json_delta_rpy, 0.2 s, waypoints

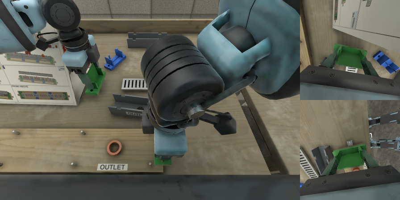R 307 -32 97, 0 -1 -100, -100 0 0, 69. L 530 195 76, -1 0 -100, 100 -9 -1, 69. Base. Head 0 56. Camera 205 0 415, 56 0 -83, 0 -100 0

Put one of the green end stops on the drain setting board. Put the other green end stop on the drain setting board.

{"right": {"position": {"x": -0.5, "y": 5.9, "z": -1.9}, "rotation": {"roll": 0.3, "pitch": 0.0, "yaw": 0.0}, "grip": 0.56}, "left": {"position": {"x": -0.1, "y": 0.0, "z": 0.3}, "rotation": {"roll": 0.0, "pitch": -0.1, "yaw": 0.0}, "grip": 0.56}, "head": {"pan": -0.2, "tilt": 0.0}}
